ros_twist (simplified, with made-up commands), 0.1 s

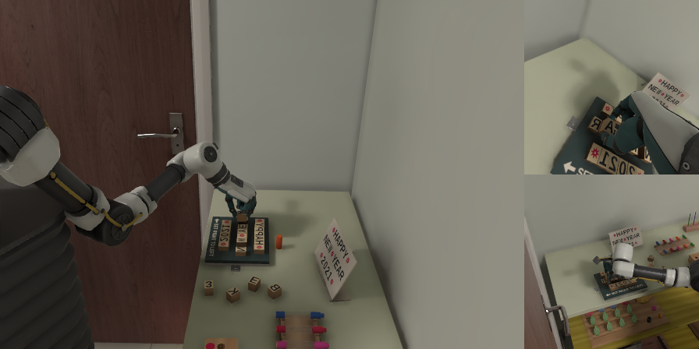R 565 -305 885, 8 4 -100, 47 -88 0, 12, tips 15 28 124, 15 65 125, 7 45 62, -10 43 56, -22 41 51. Base. Camera -385 -855 1583, 79 41 -46, 47 -88 2

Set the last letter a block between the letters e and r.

twist: {linear: {x: 0.001, y: -0.004, z: 0.000}, angular: {x: 0.06, y: -0.08, z: 0.00}}
gripper: {position: 0.000}
thumb: {thumb_x: 0.000, thumb_y: 0.000, thumb_z: 0.000}
index: {index_x: 0.000, index_y: 0.000, index_z: 0.000}
middle: {middle_x: 0.000, middle_y: 0.000, middle_z: 0.000}
ring: {ring_x: 0.000, ring_y: 0.000, ring_z: 0.000}
little: {little_x: 0.000, little_y: 0.000, little_z: 0.000}
cmd_vel: {linear: {x: 0.000, y: 0.000}, angular: {z: 0.00}}
